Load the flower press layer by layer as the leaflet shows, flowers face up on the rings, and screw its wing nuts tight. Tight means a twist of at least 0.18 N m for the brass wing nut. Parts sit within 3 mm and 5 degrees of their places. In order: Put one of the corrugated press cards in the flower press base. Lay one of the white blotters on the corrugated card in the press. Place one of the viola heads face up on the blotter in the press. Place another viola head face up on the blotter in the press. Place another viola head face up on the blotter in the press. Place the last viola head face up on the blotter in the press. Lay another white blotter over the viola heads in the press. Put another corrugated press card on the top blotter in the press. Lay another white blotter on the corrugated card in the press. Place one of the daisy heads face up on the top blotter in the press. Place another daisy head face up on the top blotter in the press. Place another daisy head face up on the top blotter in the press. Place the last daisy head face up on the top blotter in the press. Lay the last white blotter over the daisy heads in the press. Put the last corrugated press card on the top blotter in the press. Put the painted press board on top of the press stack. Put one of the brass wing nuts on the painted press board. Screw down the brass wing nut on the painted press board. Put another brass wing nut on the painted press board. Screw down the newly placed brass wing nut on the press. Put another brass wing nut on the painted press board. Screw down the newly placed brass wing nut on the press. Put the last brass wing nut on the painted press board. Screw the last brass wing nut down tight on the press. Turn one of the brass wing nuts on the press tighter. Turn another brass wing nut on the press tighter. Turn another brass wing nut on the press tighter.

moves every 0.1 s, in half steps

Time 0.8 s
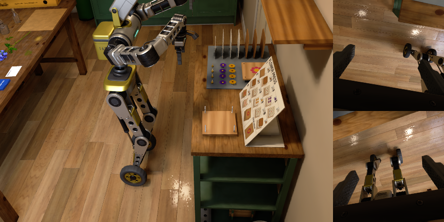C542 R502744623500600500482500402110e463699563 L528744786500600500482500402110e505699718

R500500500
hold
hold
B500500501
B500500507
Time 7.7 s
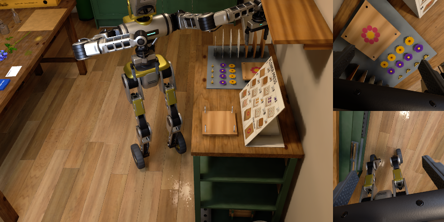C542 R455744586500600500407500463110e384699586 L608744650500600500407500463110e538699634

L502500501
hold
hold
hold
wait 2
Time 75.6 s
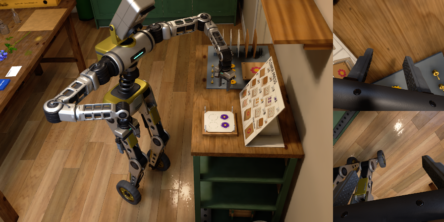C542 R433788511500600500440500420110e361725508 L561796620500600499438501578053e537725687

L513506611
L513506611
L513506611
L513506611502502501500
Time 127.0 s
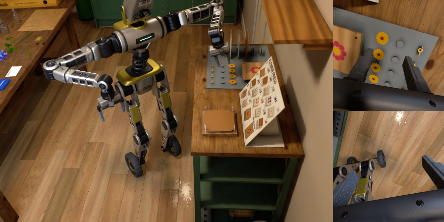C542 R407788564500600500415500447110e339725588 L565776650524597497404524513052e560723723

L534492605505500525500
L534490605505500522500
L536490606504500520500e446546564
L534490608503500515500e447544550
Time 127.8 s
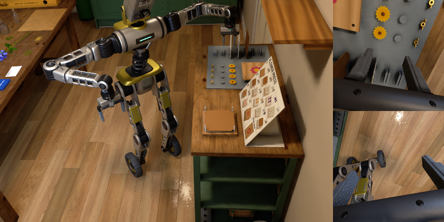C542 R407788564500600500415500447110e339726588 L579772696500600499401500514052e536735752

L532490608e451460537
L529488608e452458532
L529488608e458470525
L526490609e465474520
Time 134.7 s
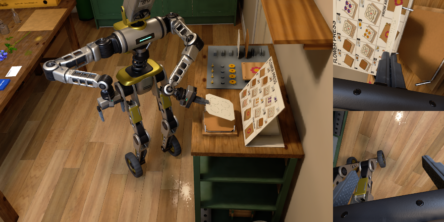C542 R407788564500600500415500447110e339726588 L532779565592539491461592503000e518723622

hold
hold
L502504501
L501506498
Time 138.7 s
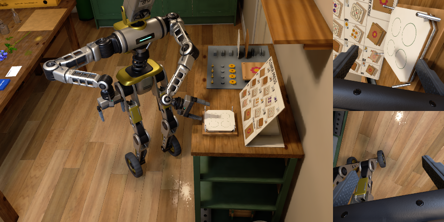C542 R407788564500600500415500447110e339726588 L529792564592538491462592504099e513733621

L492440501
L492448501
L494468500
hold
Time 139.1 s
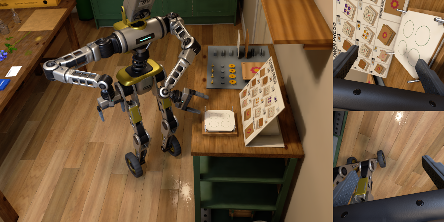C542 R407788564500600500415500447110e339726588 L527780565592538491462592504099e515726621

hold
hold
B500500495
B500500482
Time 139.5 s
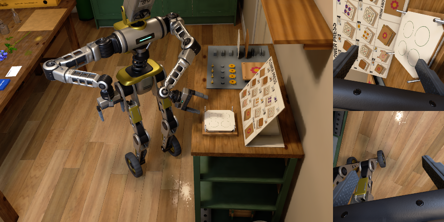C542 R406788565500600500415500448110e339726588 L526780564592538490462592504099e515726620

B500500464
R497500500 L498500499 B500500449
B500500441
L498500499 B500500442
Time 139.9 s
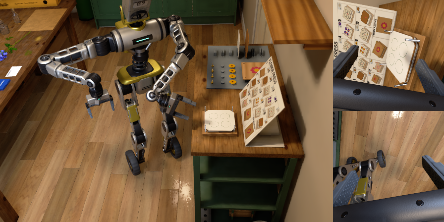C542 R389788571500600500408500462110e328726603 L508780551589538476463592510099e507726610

R500500500 B500500449
L500500500 B500500463
L502500501 B500500481
hold
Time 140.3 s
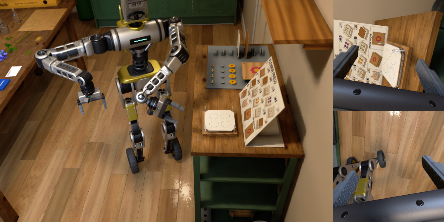C542 R380788576500600500404500470110e321726617 L496780546587538468464592514099e499726603

R503500500 L504500501
hold
hold
hold
L522506524505504507460
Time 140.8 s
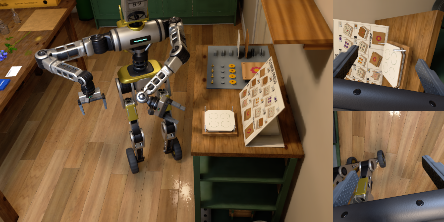C542 R380788576500600500405500470110e321726616 L497780546587538468464592513099e500726603

L544512550511508515460
L562516569516510521460
L567518578517512523486
L569520585519512524500e622472548
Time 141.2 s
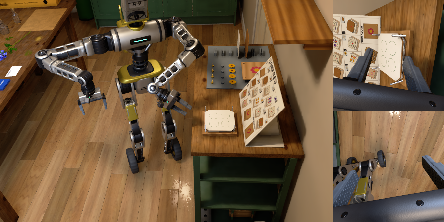C542 R380788576500600500405500470110e321726616 L508783559578553466454585525053e522721608

L571520586519512524500e619472561
L571520586521512525500e615478574
L571520586521512525500e608482586
L571518586519510524500e602484599
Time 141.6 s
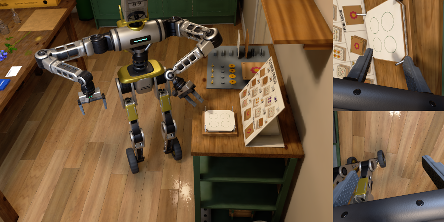C542 R380788576500600500405500470110e321726616 L523787578563571468442570542053e546715623

L570518588519510524500e596492616
L568518587521512525500
L568518587521512525500e579524651
L568518587519512524500
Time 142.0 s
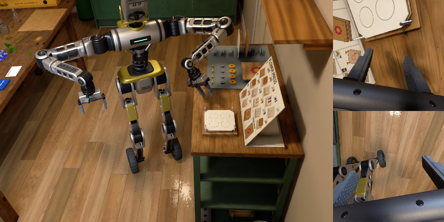C542 R380788576500600500405500470110e321726616 L538791597546585474435552556053e565717652

L568518587519512524500e541538666
L568516587518512526500
L568516589517512523500
L570514588517512523500
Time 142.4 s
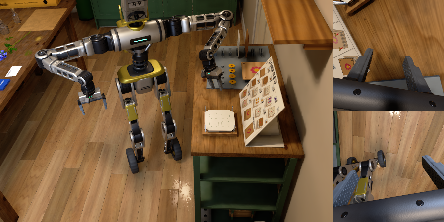C542 R380788576500600500405500470110e321726616 L552795616527595482433532567053e570724687

L570514588519512524500
L570514588517512523500
L568514587516512519500
L571514586514510517500e468522562
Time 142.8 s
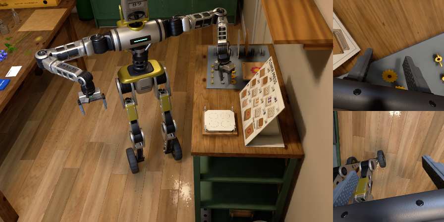C542 R380788576500600500405500470110e321726616 L567798635509599493436512576053e563730710

L568516584514508514500e473520548
L551528564509506511500
L532536540506504505500
L516526519
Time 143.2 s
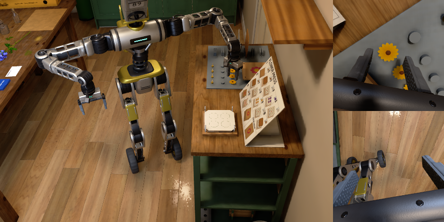C542 R380788576500600500405500470110e321726616 L578802648500600499439501579053e559733717

hold
L502500501500500500500
hold
hold
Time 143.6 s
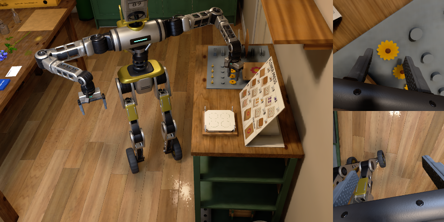C542 R380788576500600500405500470110e321726616 L579804650500600500439500579053e559733717

L500514497
L500528497
L501532498
L500524500
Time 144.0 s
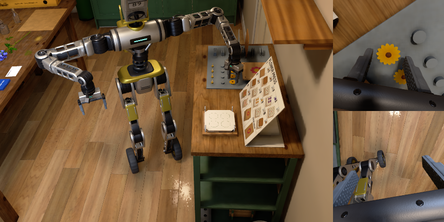C542 R380788576500600500405500470110e321726616 L579809649500600500439500579053e560732715

L500514500
hold
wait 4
L499500502
hold
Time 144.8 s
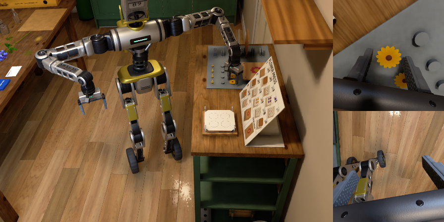C542 R380788576500600500405500470110e321726616 L579811649500600500439500579053e560732715

hold
hold
L500500500500500500486
hold
hold
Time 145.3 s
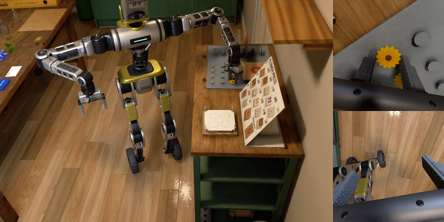C542 R380788576500600500405500470110e321726616 L579811649500600500439500579040e560732715

hold
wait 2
L500470500
L498440493
L492428469e505502491
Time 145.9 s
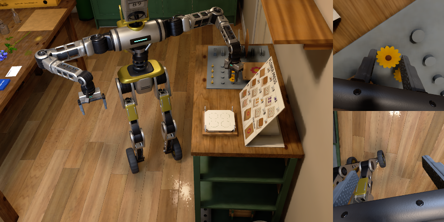C542 R381788576500600500405500470110e321726616 L579806649500600500439500579040e559732716

L485434443e520500464
L479458419
L472484406
L470496399500498500500
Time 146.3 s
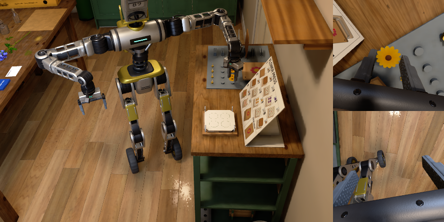C542 R380788576500600500405500470110e321726616 L575795633500600500439500579040e566729704

L472498397
L473496399
L472496400
L470496399500498500500
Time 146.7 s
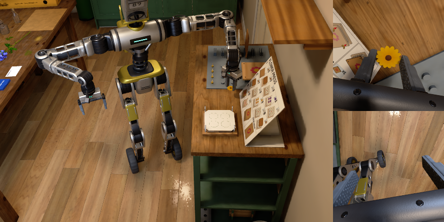C542 R380788576500600500405500470110e321726616 L569794611500600500438500579040e570723681

L472496397e492474391
L472494397
L473494399
L472498400497498500500
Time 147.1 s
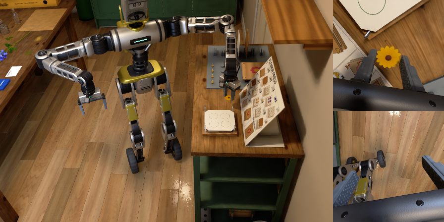C542 R380788576500600500405500470110e321726616 L563793589500600501438499578040e567719658

L470496399
L470496399
L472498400500500500500
L474510404e437516404
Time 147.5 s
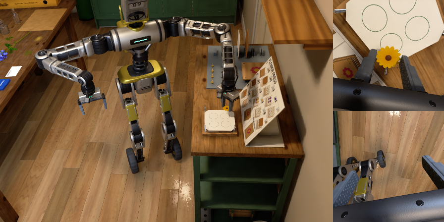C542 R380788576500600500405500470110e321726616 L556793567500600500437500578040e558721637

L477526415498498499500e435526413
L487546447e452534446
L497556482e478536476
L503536500e495518493
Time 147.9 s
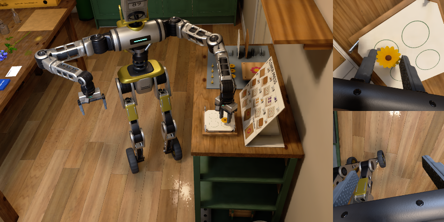C542 R380788576500600500405500470110e321726616 L553801554500600500436500577040e547727624

L502512501
hold
hold
L503500500
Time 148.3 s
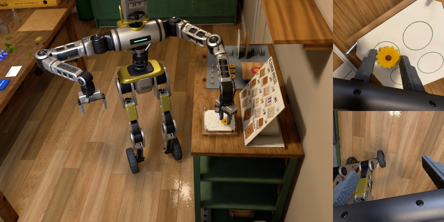C542 R380788576500600500405500470110e321726616 L553803555500600500436500577040e548728624

hold
L500504500
L500510500
L501514498
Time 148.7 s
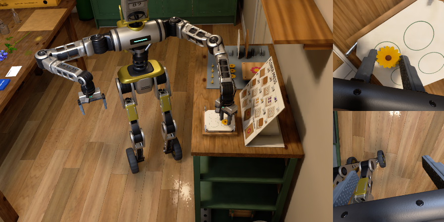C542 R380788576500600500405500470110e321726616 L553804555500600500436500577040e547728624

L501514498
L500510500
hold
hold
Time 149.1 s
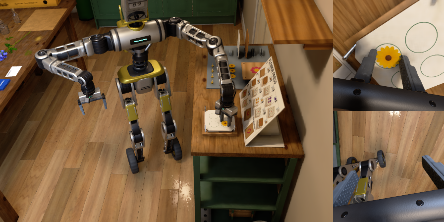C542 R380788576500600500405500470110e321726616 L554806554500600499436501577040e547730623

hold
L500500500502500501512
hold
hold
hold
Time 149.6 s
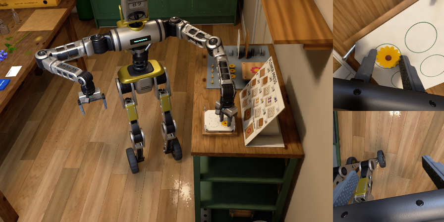C542 R380788576500600500405500470110e321726616 L553806554500600500436500577040e546730623

hold
hold
hold
hold
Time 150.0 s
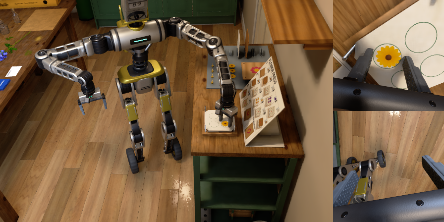C542 R380788576500600500405500470110e321726616 L554806554500600500436500577052e546730623

L500468506
L504438517
L514432546
L521450578500502500500
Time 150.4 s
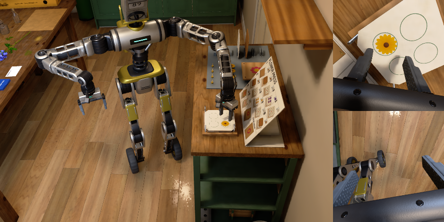C542 R380788576500600500405500470110e321726616 L555796559500600500436500577052e552723629

L527468601e568466599
L527482610e560476606
L527492610e549486607
L529496611e539494606
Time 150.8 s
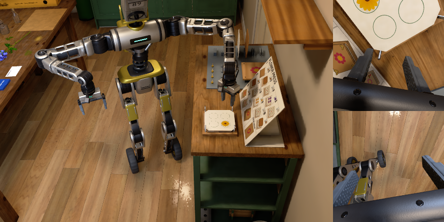C542 R380788576500600500405500470110e321726616 L560791581500600499437501578052e565718651

L529498611502502501500
L529500611
L529502611
L527504610
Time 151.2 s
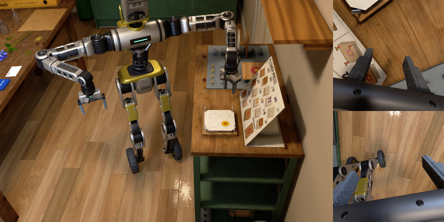C542 R380788576500600500405500470110e321726616 L566790605500600499438501578052e570721676

L529508608503502500500
L529510608
L529512608
L527516610
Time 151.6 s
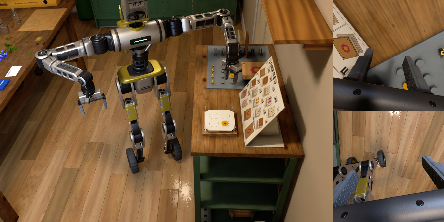C542 R380788576500600500405500470110e321726616 L572792629500600500438500579052e567728700

L527518610500502500500
L527520607e449534591
L529522605e446534580
L525528600e445524571
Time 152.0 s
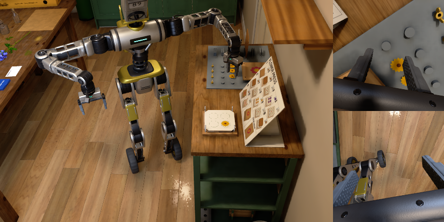C542 R380788576500600500405500470110e321726616 L578796652500600499439500579052e556735721

L519536579e459512549
L514540549e476506525
L507528522e492504506
hold
